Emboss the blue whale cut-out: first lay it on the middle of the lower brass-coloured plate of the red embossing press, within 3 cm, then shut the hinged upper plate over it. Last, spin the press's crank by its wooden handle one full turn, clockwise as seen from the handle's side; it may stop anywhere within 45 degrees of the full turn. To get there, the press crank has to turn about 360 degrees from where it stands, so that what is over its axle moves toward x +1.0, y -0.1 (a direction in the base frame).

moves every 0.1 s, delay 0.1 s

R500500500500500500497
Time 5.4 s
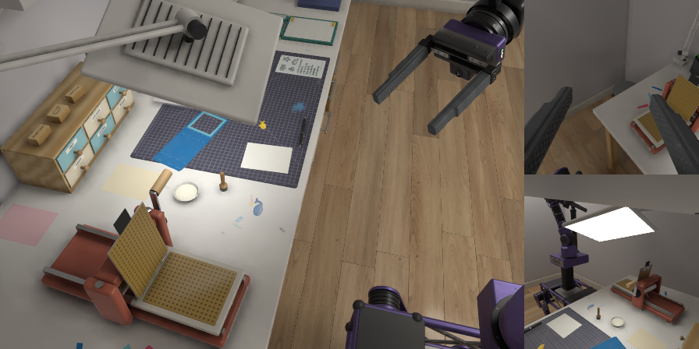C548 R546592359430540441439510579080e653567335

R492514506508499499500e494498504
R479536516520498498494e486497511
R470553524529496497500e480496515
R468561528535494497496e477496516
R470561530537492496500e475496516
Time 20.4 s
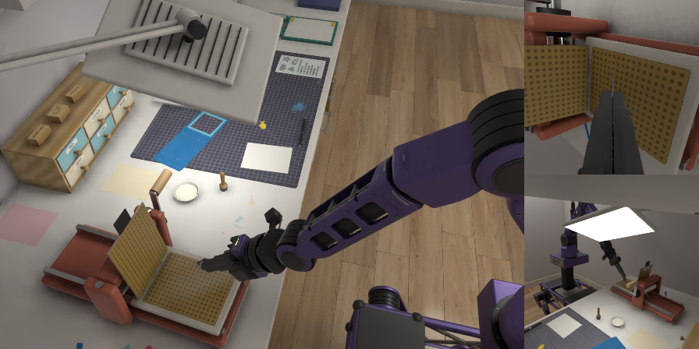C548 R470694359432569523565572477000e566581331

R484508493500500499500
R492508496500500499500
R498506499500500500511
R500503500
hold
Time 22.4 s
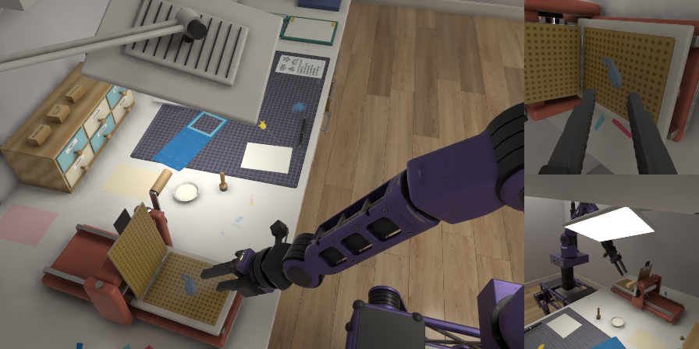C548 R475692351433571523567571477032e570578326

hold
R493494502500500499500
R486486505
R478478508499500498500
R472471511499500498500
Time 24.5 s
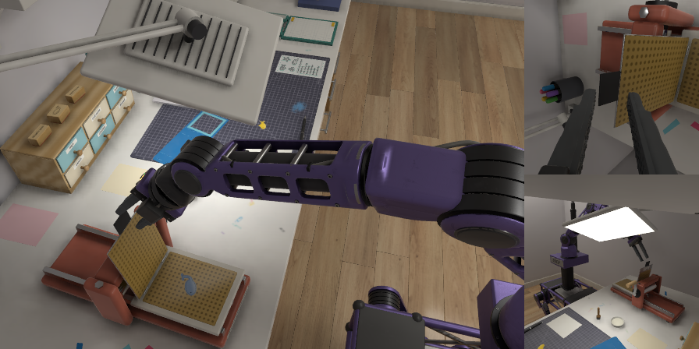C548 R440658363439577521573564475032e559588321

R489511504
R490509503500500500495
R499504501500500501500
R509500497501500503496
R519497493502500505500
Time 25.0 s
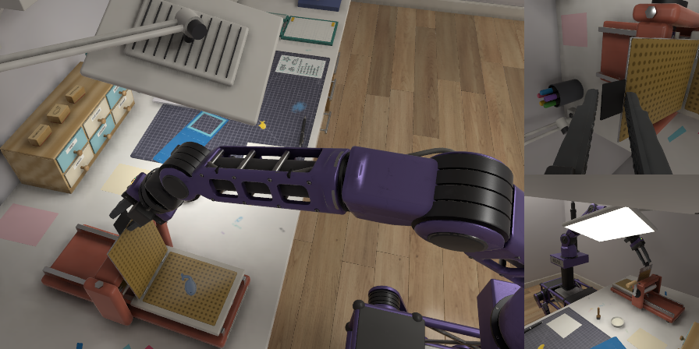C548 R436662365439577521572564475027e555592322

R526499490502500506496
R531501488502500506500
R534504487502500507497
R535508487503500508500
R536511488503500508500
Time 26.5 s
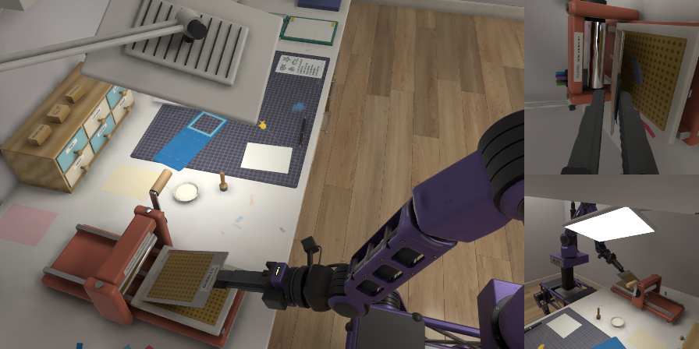C548 R481688349414540530538592487013e567580323

R508524497502500506500
R505520498502500504500
R503516499501500503500
R502512499501500503500
R501508499
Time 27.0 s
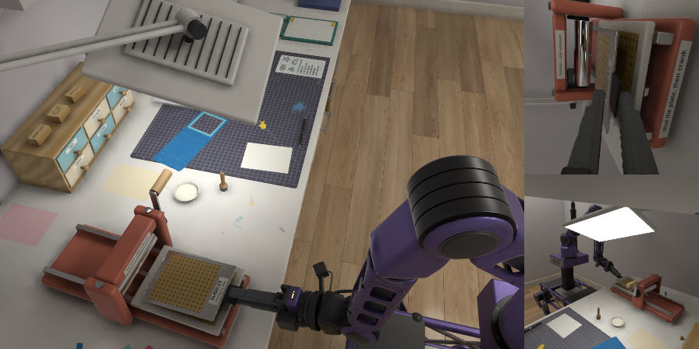C548 R485701348410531531529595490013e552594321

R501506500500500501500
R500505500500500502500
R500505500
R500504500501500501500
R500504500
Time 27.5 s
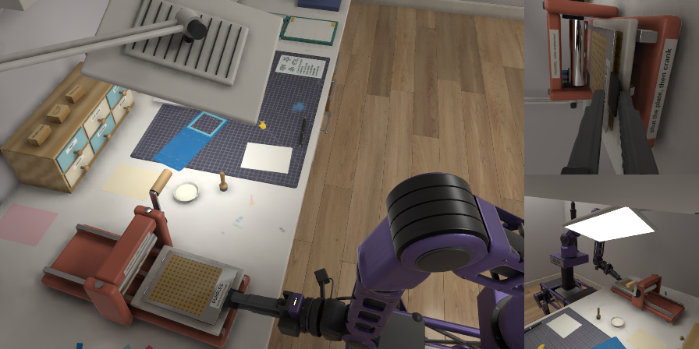C548 R486705348409528531526596490013e548600321

R500504500
R500503500500500501500
R500504500
R501505500
R501504500
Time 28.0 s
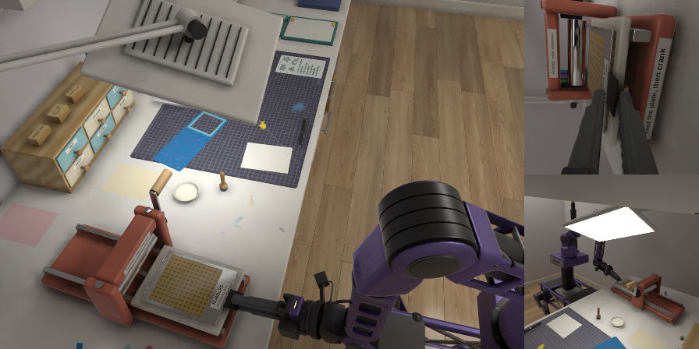C548 R486707348409526531525596491013e546603320

R500503500
hold
hold
R506500498500500500503
R513499497500500500511
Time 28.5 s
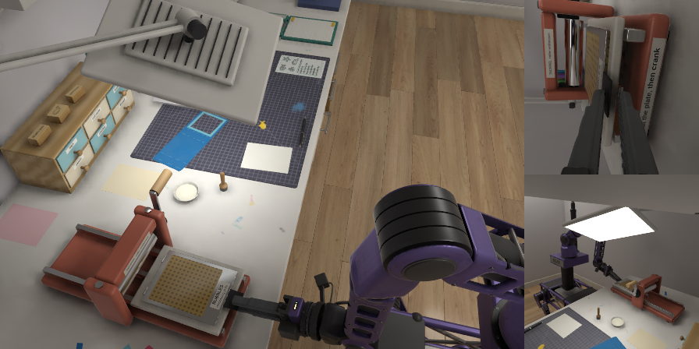C548 R486708348409526531525596491013e546604320

R520495499
R524489506500500500506e506491507
R521480520
R515473534500500500506
R508470540
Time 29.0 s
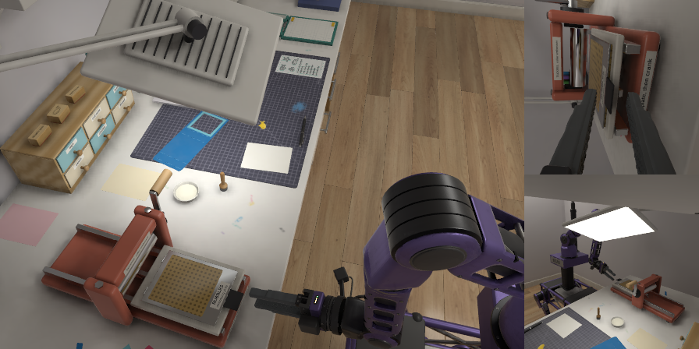C548 R496703351409526531525596491030e549599323

R502471541500500499504
R491474541
R480477540499500498500
R470483536498500496500
R464486533498500496500
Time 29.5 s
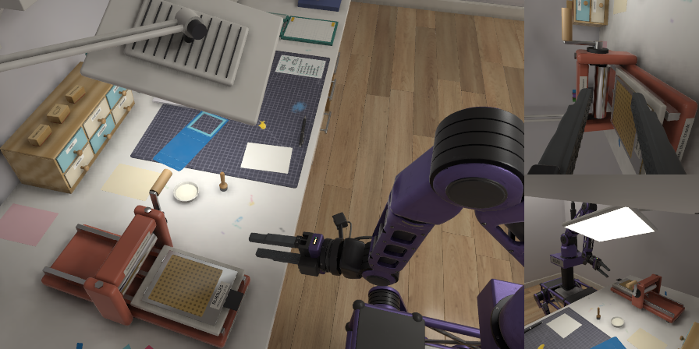C548 R493688373409528531527596491040e561585334

R460489531499500496500
R460489531499500496503
R460490530498500496500
R460490530498500496500
R460490529499500496500
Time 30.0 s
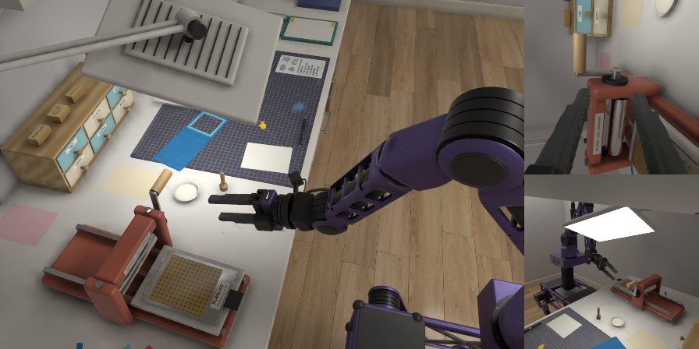C548 R472682390412536530534593488043e563584340

R461490528499500496500
R467492523499500497500
R476494518499500498500
R487497509
hold
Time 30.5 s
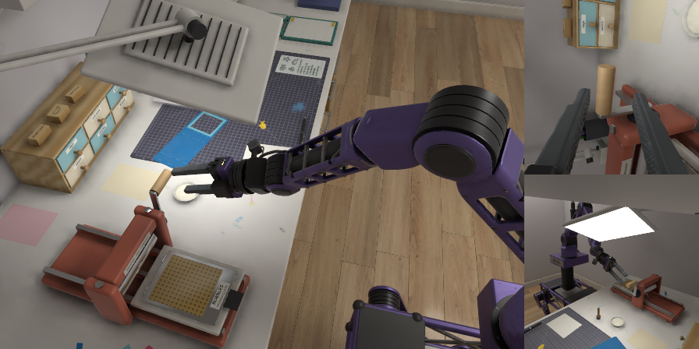C548 R453677404414542529540591486043e560590347

R500500499500500500500
hold
R499500500500500500497
R495501501
R491504503500500500497
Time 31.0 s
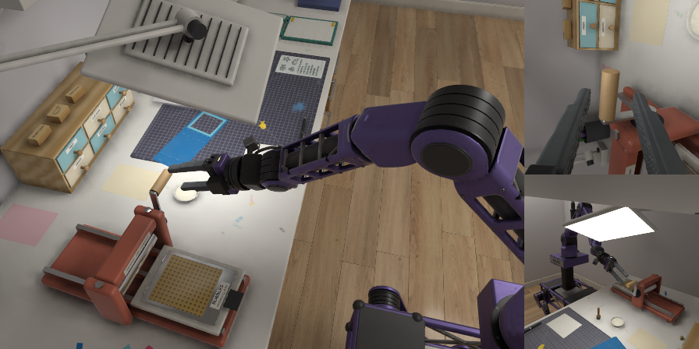C548 R452677405414543529540590486040e559590348

R485508505
R481509507500500500497
R483508507
R488505505500500500497
R492503503
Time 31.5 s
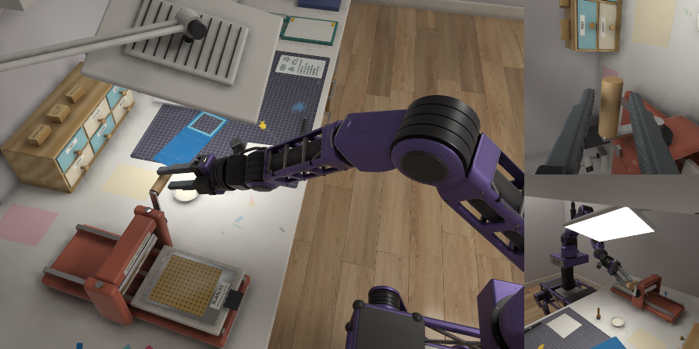C548 R445680407414543529540590486034e555597351

R495502501500500500497
R498501500
R498500500500500501497
hold
R497501501500500500497
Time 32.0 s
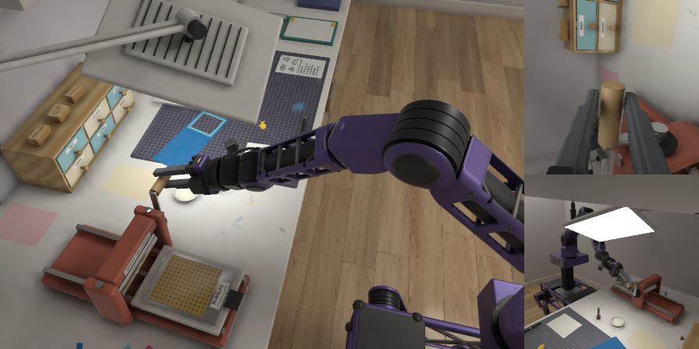C548 R442681408414542529540591486025e553599352

R491502503500500499500
R483504506500500499497
R475509509499500499500
R471516511499500499500
R473525510499500499500
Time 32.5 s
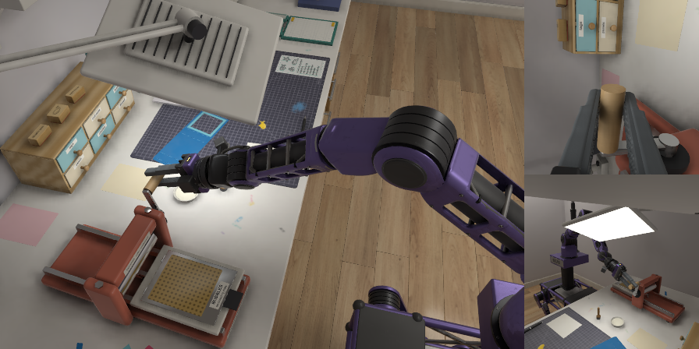C548 R435683411415544529541590486022e551605355

R477531509499501498500
R484536507
R491539504500500498500
R499539501500500499500
R506537498e491520495
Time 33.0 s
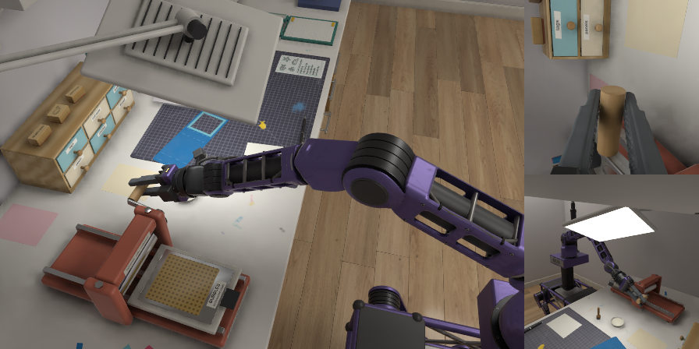C548 R423699414416546529544589485022e544624362

R516534494500500502500e492510489
R525528492501500503500e493501484
R531521490501501503500e495494484
R533515489501501502500e498488484
R535508488500501499500
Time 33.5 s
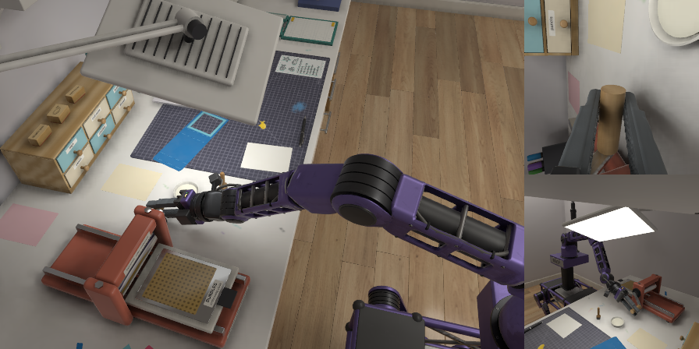C548 R432715411415543529541590486022e540628356

R536503487498500496500
R535495487496500491500
R533488488495500487500
R528481489495500486500
R523475491496500488500
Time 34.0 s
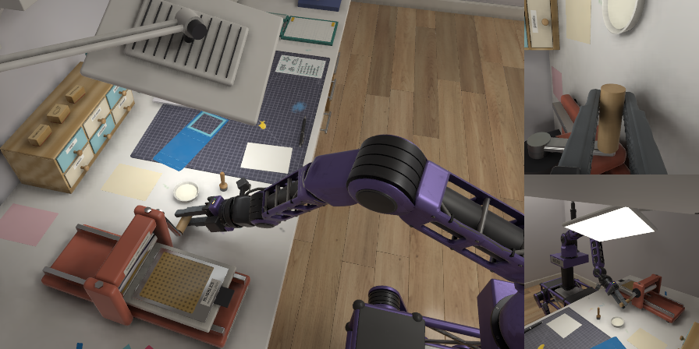C548 R451714405420554527551584482022e545612353

R516469494497500493500
R509464497
R500460500501500504500
R490458504503500509500
R479462508504500511500
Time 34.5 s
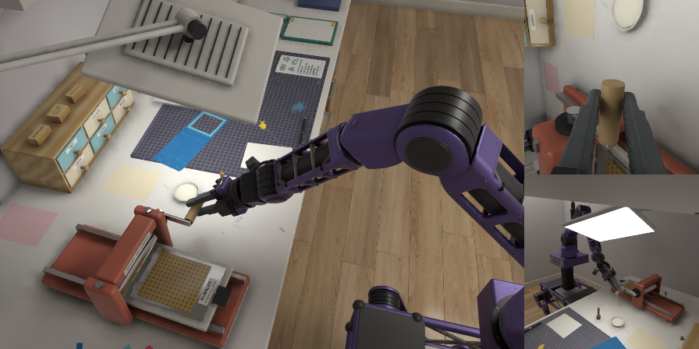C548 R459698402427563525560577479022e558595354

R472468511504500511500
R466476513504501511500
R465484513504501511500
R469492511503500508500
R477498509501500504500
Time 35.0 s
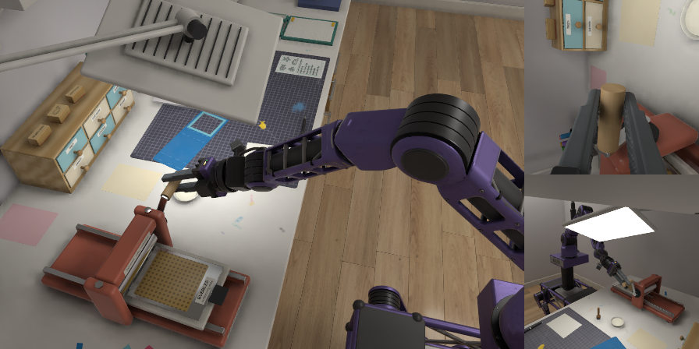C548 R445683407416546529544589485022e554597351

R487499505
hold
hold
hold
hold
R500499500500500501522
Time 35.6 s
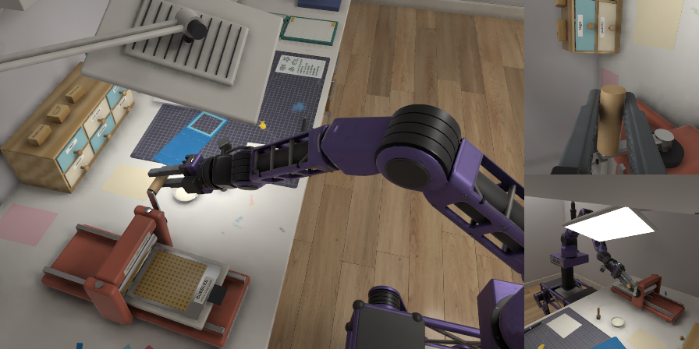C548 R439682409415544529541590486022e552602353

hold
R502500500
R503499499
R508496497
R514493494
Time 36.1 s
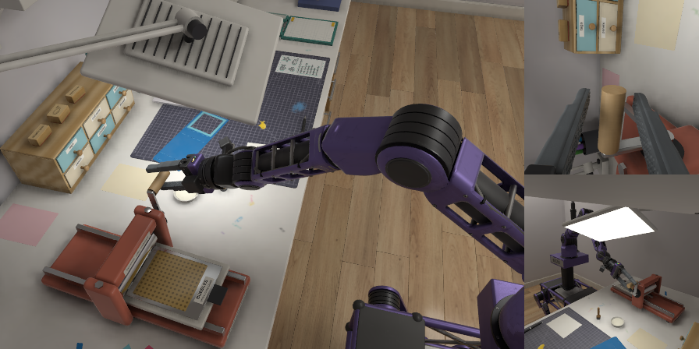C548 R439682409414543529540590486044e552601353

R524488491
R532484488500500499503
R536481488
R534483488500500500500
R527487490
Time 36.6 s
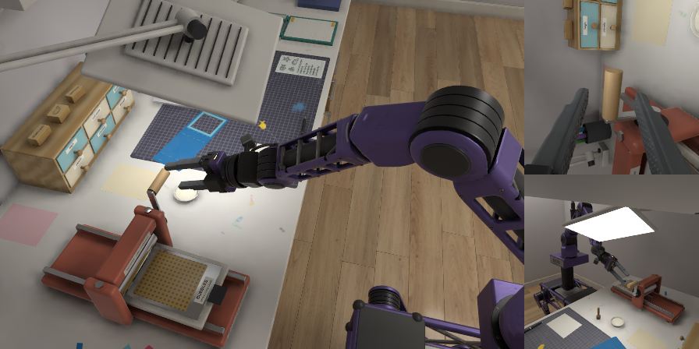C548 R453675404415543529541590486047e561589347

R518491493
R509496497
R503499499
hold
hold
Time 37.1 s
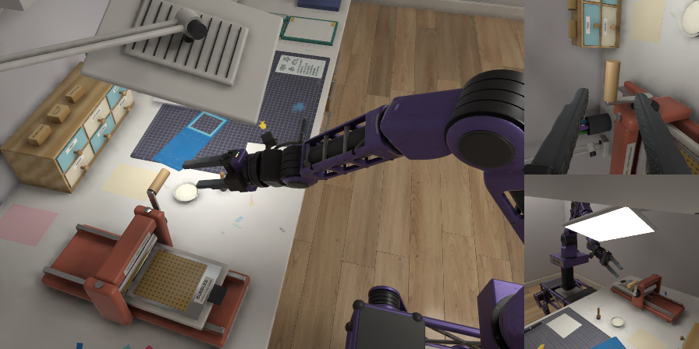C548 R462670401415543529541590486047e567582344

hold
hold
hold
hold
hold
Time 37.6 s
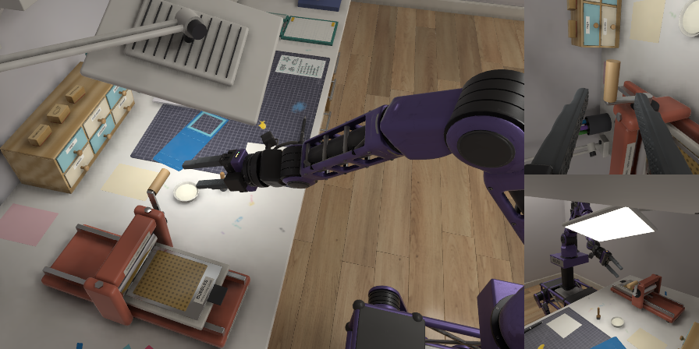C548 R462670401415543529541590486047e567582344

hold
hold
hold
hold
hold
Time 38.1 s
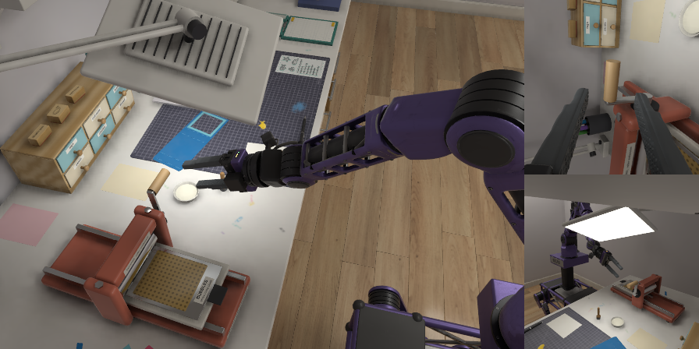C548 R462670401415543529541590486047e567582344

done
